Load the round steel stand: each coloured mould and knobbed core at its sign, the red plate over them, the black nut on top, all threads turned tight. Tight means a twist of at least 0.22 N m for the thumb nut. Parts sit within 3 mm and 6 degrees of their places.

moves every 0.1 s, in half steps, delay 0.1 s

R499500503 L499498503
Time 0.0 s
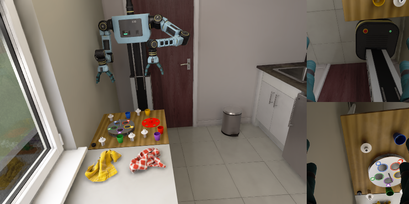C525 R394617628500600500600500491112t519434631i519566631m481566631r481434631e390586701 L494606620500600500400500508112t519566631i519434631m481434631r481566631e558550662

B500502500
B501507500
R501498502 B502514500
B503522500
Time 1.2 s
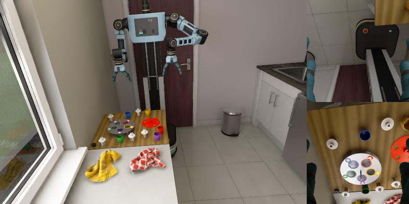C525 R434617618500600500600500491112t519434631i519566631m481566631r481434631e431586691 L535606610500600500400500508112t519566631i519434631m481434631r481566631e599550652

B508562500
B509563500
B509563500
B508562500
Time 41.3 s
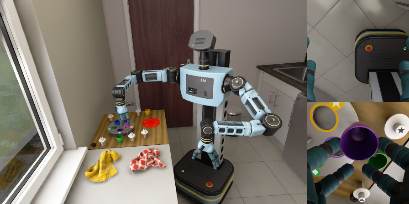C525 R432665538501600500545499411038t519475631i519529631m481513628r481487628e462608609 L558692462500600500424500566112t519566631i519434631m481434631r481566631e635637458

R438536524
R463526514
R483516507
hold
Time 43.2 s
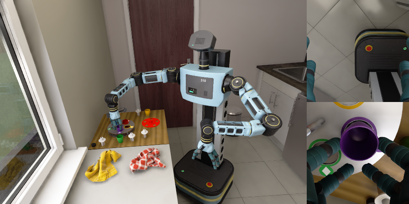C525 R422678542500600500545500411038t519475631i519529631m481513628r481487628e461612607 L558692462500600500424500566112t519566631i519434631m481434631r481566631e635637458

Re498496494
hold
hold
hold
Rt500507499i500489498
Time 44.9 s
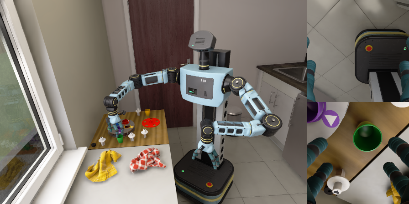C525 R426674519500600500564500423072t519456631i519544631m481543631r481457631e460611587 L558692462500600500424500566112t519566631i519434631m481434631r481566631e635638458

R505508490
hold
hold
hold
R502512499t500512500i500488500m500488500r500512500
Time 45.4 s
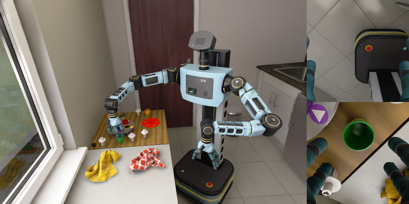C525 R426675518500600500564500424072t519456631i519544631m481543631r481457631e461612586 L558692462500600500424500566112t519566631i519434631m481434631r481566631e635638458

R501524497
R502532499t500512500i500488500m500488500r500512500
R500532500t500512500i500488500m500488500r500512500
R501526502t500511500i500488500m500489500r500511500
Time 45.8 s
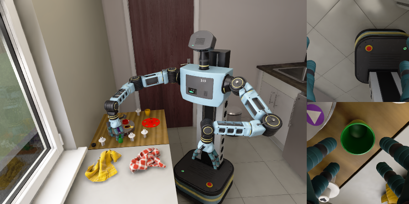C525 R426680517500600500564500424044t519470631i519531631m481531631r481469631e461614585 L558692462500600500424500566112t519566631i519434631m481434631r481566631e635638458

R501520502t500504499i500494499m500494499r500506499
Rt500505498i500490497m500492497r500508497
Rt500508497i500486496m500490496r500510496
Rt500508498m500491497r500509497
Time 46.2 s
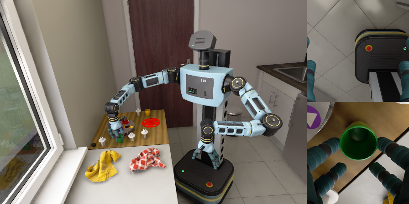C525 R426682517500600500564500423039t519473630i519528631m481520629r481480629e461615585 L558692462500600500424500566112t519566631i519434631m481434631r481566631e635638458

Rt500509498i500485497m500492498r500508498
Rm500496500r500504500
Rm500498500
R501492502
R500474504
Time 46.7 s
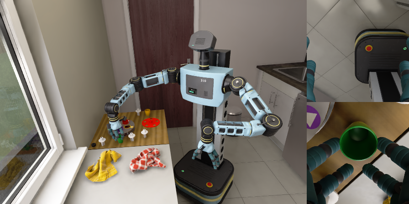C525 R426682517500600500564500423038t519474630i519528631m481513628r481486628e461615585 L558692462500600500424500566112t519566631i519434631m481434631r481566631e635638458

R494450517500506500500
R483426539500514500500
R472420567500522500500e494468550
R459428589500530500500e497470563
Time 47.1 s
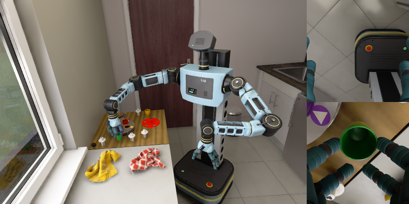C525 R424674521500600500561500421038t519474630i519528631m481513628r481487628e460611590 L558692462500600500424500566112t519566631i519434631m481434631r481566631e635637458

R452446602500534500500e498474565
R447466611500536500500
R448488610502534499500
R454510602502528499500
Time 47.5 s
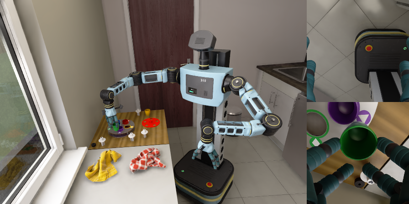C525 R415665538500600499545499410038t519474630i519528631m481513628r481487628e460608602 L558692462500600500424500566112t519566631i519434631m481434631r481566631e635638458

R465526580502520499500
R478536554
R489532528
R496520512
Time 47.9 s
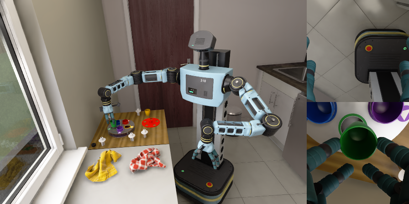C525 R410669550501600500534500406038t519474630i519528631m481513628r481487628e461609607 L558692462500600500424500566112t519566631i519434631m481434631r481566631e635638458

hold
hold
hold
R504512499
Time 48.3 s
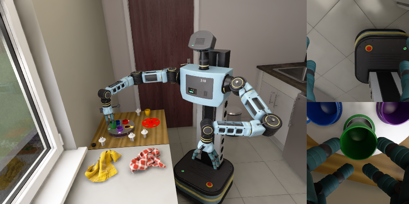C525 R409671551500600500534500406038t519474630i519528631m481513628r481487628e461610607 L558692462500600500424500566112t519566631i519434631m481434631r481566631e635638458

R503526497
R503536497
R502536499
R503528501
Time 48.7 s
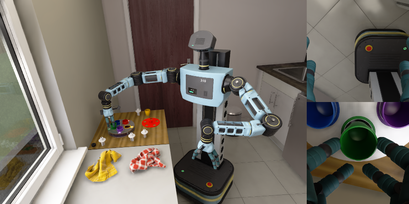C525 R409677551500600500534500406038t519474630i519528631m481513628r481487628e461611606 L558692462500600500424500566112t519566631i519434631m481434631r481566631e635638458

R503520501
hold
R502504499
hold
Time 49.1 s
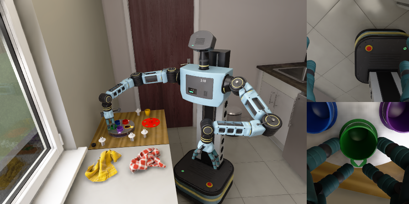C525 R409679551500600500534500406038t519474630i519528631m481513628r481487628e461612606 L558692462500600500424500566112t519566631i519434631m481434631r481566631e635638458

hold
Rt500504500i500492499
R503496501t500501500i500501500
R503494501t500498500i500502500m500502500r500498500
R503488501t500496500i500504500m500505501r500495501
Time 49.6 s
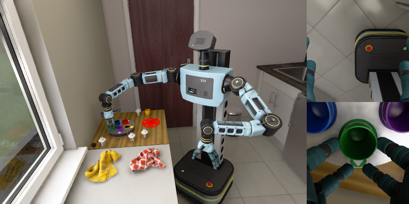C525 R409679551500600500534500406041t519473631i519530631m481514628r481486628e461612606 L558692462500600500424500566112t519566631i519434631m481434631r481566631e635638458

R503470503t500489500i500510500m500517502r500483502
R509450507t500482500i500517500m500526503r500474503
R530432527500504500500t500488500i500512500m500524502r500476502
R554424550501510497500i500506500
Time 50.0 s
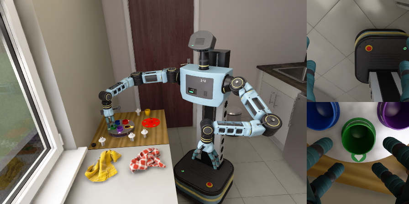C525 R411673552500600500534500406069t519457631i519543631m481535631r481465631e462610609 L558692462500600500424500566112t519566631i519434631m481434631r481566631e635638458

R579432570502518495500m500508500r500491500
R595448583503522490500m500504500
R603466589502526489500
R606478592502530489500
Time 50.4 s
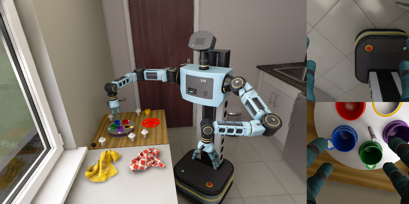C525 R424663564503600501523500403071t519456631i519544631m481543631r481457631e468607626 L558692462500600500424500566112t519566631i519434631m481434631r481566631e635638458

R608488591501532487500m500501500
R612494589501534487500
R614500589502534484500e582490590
R614504589501534485500e593494586
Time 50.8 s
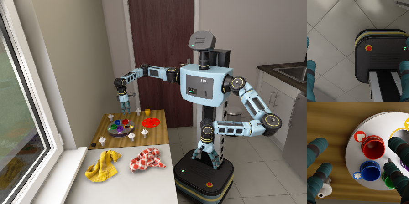C525 R442662580509600500504500400071t519456631i519544631m481543631r481456631e480604643 L558692462500600500424500566112t519566631i519434631m481434631r481566631e634638458

R613510587501534485500e601496579
R613514587499534486500e611492571
R615522586499530486500e622492564
R612526585499528487500e631490556
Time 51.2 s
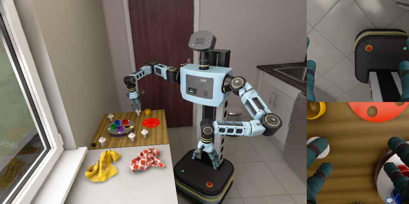C525 R460664594516599497485499401071t519456631i519544631m481543631r481456631e499603656 L558692462500600500424500566112t519566631i519434631m481434631r481566631e634637458

R604534580498522490500e625486539
R590542570499516492500e612488527
R566544554
R543540535
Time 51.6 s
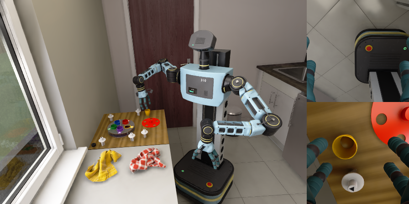C525 R476671606519598494475499403071t519456631i519544631m481543631r481456631e518602662 L558692462500600500424500566112t519566631i519434631m481434631r481566631e634637458

R522528519
hold
hold
R503500501
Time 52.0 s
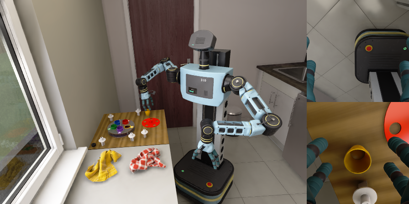C525 R478674608520598495475500403071t519456631i519544631m481543631r481456631e521601662 L558692462500600500424500566112t519566631i519434631m481434631r481566631e634637458

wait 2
R501512502t500512500i500488500m500488500r500512500
R501524502
R501532502t500512500i500489500m500488500r500512500
R501532502t500512500i500488500m500488500r500512500
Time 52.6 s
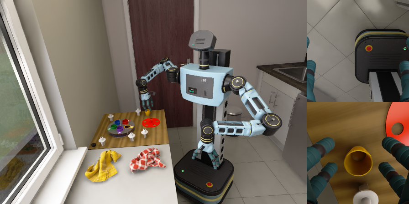C525 R478677609520598495475500403050t519468631i519534631m481533631r481467631e520601662 L558692462500600500424500566112t519566631i519434631m481434631r481566631e634637458

R501526502t500512500i500488500m500488500r500512500
R501518502t500512500i500488500m500488500r500512500
Ri500488500m500501500r500500499
Rt500500499i500497498m500494498r500506498
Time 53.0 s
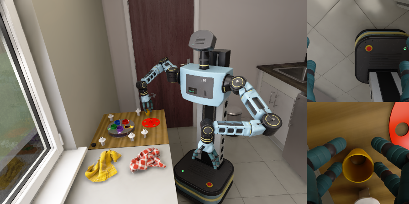C525 R478681609520598495475500403023t519481631i519521631m481528632r481472632e519601662 L558692462500600500424500566112t519566631i519434631m481434631r481566631e634637458

Rt500501498i500495497m500489496r500512496
Rt500503498i500493496m500484496r500516496
hold
hold
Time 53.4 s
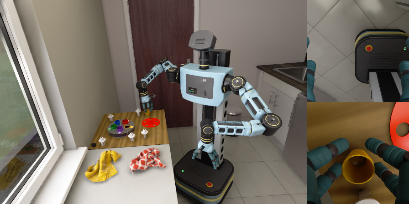C525 R478681609520598495475500403014t519484629i519514628m481527631r481473631e519601662 L558692462500600500424500566112t519566631i519434631m481434631r481566631e634637458

Ri500499499
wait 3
Ri500500501
hold
R502500499
R498488494e501504502
R493472488e496506500
R477456464e468510495
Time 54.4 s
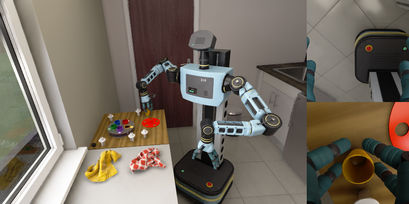C525 R477679608520598495475500403012t519484629i519513628m481527631r481473631e518601662 L558692462500600500424500566112t519566631i519434631m481434631r481566631e634637458

R460450436500502500500e430516484
R446454411e397518473
R437462400e382518460
R435470392e376514447
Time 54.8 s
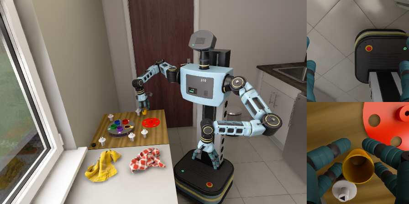C525 R469672595520598495474500403012t519484629i519513628m481527631r481473631e504604658 L558692462500600500424500566112t519566631i519434631m481434631r481566631e634637458

R434476391e378512436
R433480389499502503500e385510425
R433484389
R431488389
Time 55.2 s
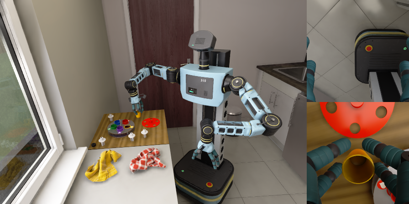C525 R459669579520598495474501404012t519484629i519513628m481527631r481473631e488605650 L558692462500600500424500566112t519566631i519434631m481434631r481566631e634638458

R431494389498502501500
R435500394
R442504405
R454510426
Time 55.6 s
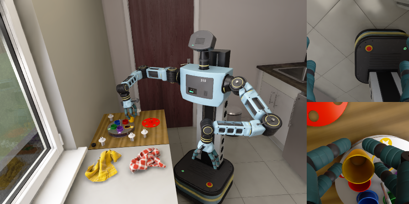C525 R447668559521598495473501404012t519484629i519513628m481527631r481473631e470607630 L558692462500600500424500566112t519566631i519434631m481434631r481566631e634637458

R467516448
R482514470
hold
hold
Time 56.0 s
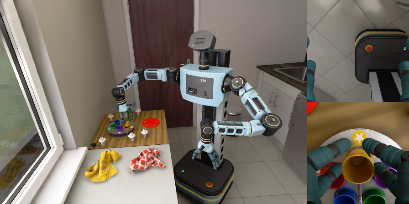C525 R442670552521598494473500404012t519484629i519513628m481527631r481473631e466607623 L558692462500600500424500566112t519566631i519434631m481434631r481566631e635637458

hold
R501500502501500502500
hold
hold
R501514502
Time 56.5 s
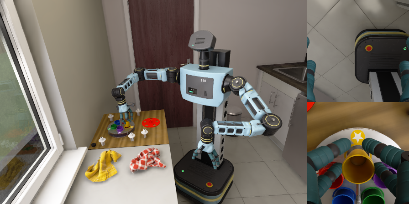C525 R442670552520598494473500404012t519484629i519513628m481527631r481473631e466607623 L558692462500600500424500566112t519566631i519434631m481434631r481566631e635637458

R499528503
R499538503
R501538502
R500532500
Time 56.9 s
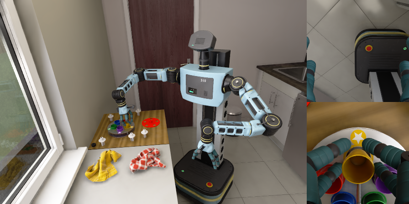C525 R442676552520598495473500404012t519484629i519513628m481527631r481473631e466609622 L558692462500600500424500566112t519566631i519434631m481434631r481566631e635637458

R503524501
hold
hold
hold
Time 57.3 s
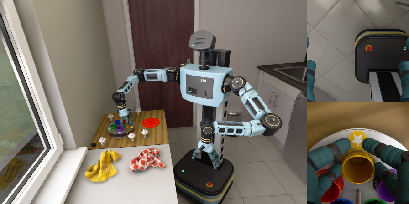C525 R442679552520598494473500404012t519484629i519513628m481527631r481473631e466609622 L558692462500600500424500566112t519566631i519434631m481434631r481566631e635637458

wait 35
Rr500514497
R501498502t500495501i500506501m500491498r500509498
R501496502t500487502i500515503m500500499r500499500
R502490499t500483502i500520503m500506500r500494500
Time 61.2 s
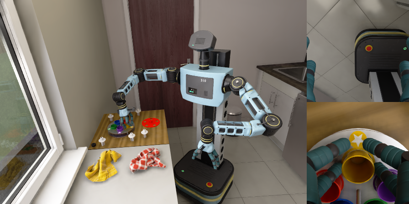C525 R442678552520598495473500404021t519480630i519517629m481528631r481472631e466609622 L558692462500600500424500566112t519566631i519434631m481434631r481566631e635638458

R509478495m500506500r500493500
R518466486501496502500t500493500m500506500r500493500
R543460466501484508500t500497500i500505500m500503500r500497500e493488488
R566460444502470516500m500501500e487486473
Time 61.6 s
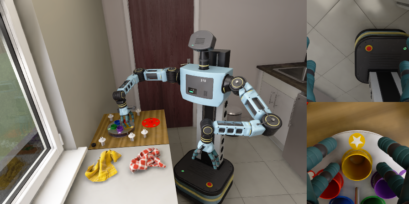C525 R444674550518598495475500403050t519467631i519533631m481534631r481466631e466608622 L558692462500600500424500566112t519566631i519434631m481434631r481566631e635637458

R581468428505458524500
R586476417504454526500
R582486419501458525500
R574496426499466520500
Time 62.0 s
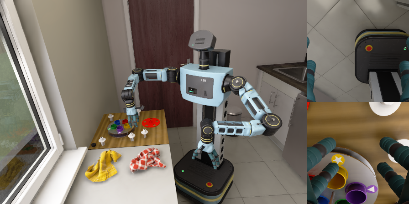C525 R457670537505600500500501400051t519466631i519534631m481534631r481466631e463607613 L558692462500600500424500566112t519566631i519434631m481434631r481566631e634637458

R560506445498478511500
R542514464
R525512482
hold
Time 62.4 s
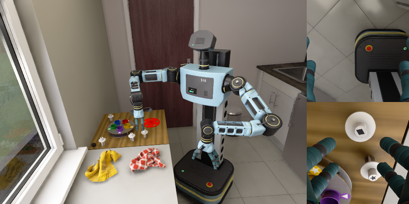C525 R465672530499600500509500400051t519466631i519534631m481534631r481466631e461608606 L558692462500600500424500566112t519566631i519434631m481434631r481566631e635637458

hold
hold
hold
R501512504t500512500i500488500m500488500r500512500
R501524504
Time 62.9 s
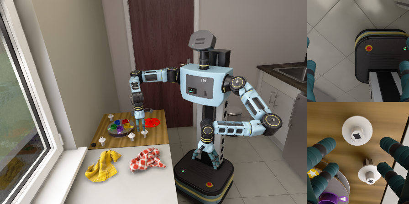C525 R466672529500600500509500400048t519468631i519532631m481532631r481467631e461608605 L558692462500600500424500566112t519566631i519434631m481434631r481566631e635637458

R501532504t500512500i500488500m500488500r500512500
R501530502t500512500i500487500m500488500r500512500
R501524502t500511500i500488500m500488500r500512500
R501518502t500502499i500496499m500497499r500504499
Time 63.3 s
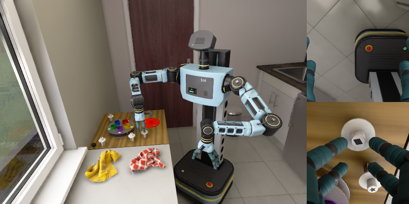C525 R466677530500600500509500400016t519484631i519517631m481517631r481482631e461610605 L558692462500600500424500566112t519566631i519434631m481434631r481566631e635637458

R501512502500502500500t500505498i500492497m500492497r500508497
R501506502t500508497i500488495m500489496r500511496
Rt500509497i500488495m500489496r500511496
R501500502500502500500i500488495m500492497
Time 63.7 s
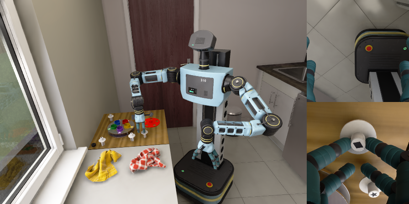C525 R466679530500600500508500400013t519486630i519515630m481507628r481492628e461610605 L558692462500600500424500566112t519566631i519434631m481434631r481566631e635637458

hold
hold
R490484506i500488496
R473468515500504500500
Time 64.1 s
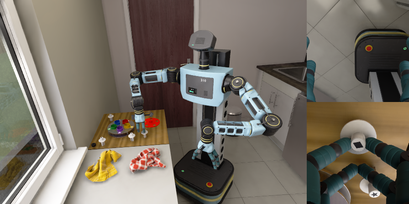C525 R465678530500600500508500400013t519486630i519515630m481507627r481493628e461610605 L558692462500600500424500566112t519566631i519434631m481434631r481566631e635637458

R440452528500516500500e504480526
R413444542500532500500e507480536
R394444552500548500500e508480544
R386446559501560502500
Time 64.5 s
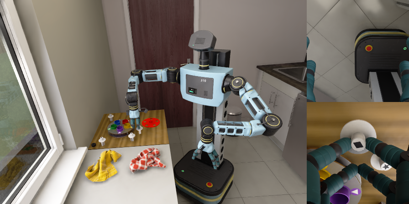C525 R453670535500600500493500400013t519486630i519515631m481507627r481493628e462607611 L558692462500600500424500566112t519566631i519434631m481434631r481566631e635637458

R382452561501568502500
R382456561501572502500
R380460562501572502500
R379466564501570502500
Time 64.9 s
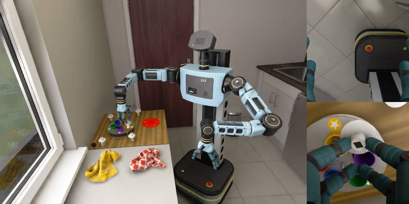C525 R433663545500600500454500411013t519486630i519515631m481507627r481493628e463605616 L558692462500600500424500566112t519566631i519434631m481434631r481566631e635637458

R382478561501560502500
R391492555501546502500
R416508539501528502500
R444520526
